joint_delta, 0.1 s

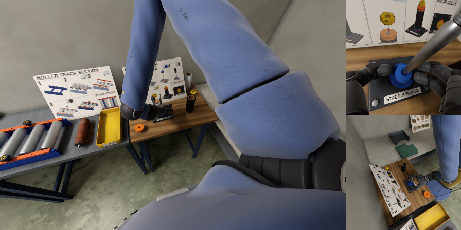R joints 119 1 -146 134 -76 -29 -33, 657 -211 45, 59 -43 -68, -40 -89 21, 46, tips 0 -35 159, 15 33 160, -15 34 160. Torso joints 652. Camera 126 -38 625, 59 -29 -75, -44 -90 0

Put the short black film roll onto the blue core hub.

R502496503504497504507499t500500500i500500500m500500500
